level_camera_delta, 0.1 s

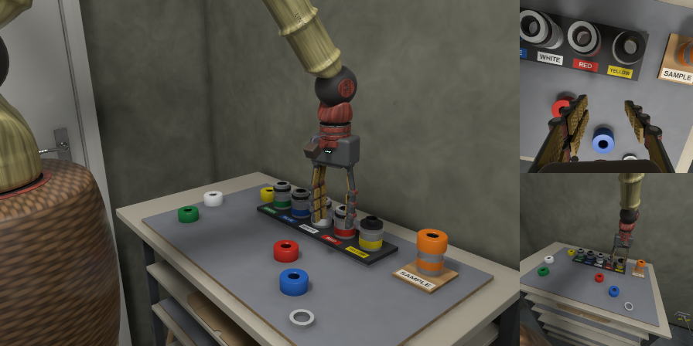R 148 381 848, 1 100 1, 77 0 -64, 60. Base. Camera 1360, -1 31 95, 100 3 0

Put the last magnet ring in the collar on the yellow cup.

R478515451499500500500 B500500500
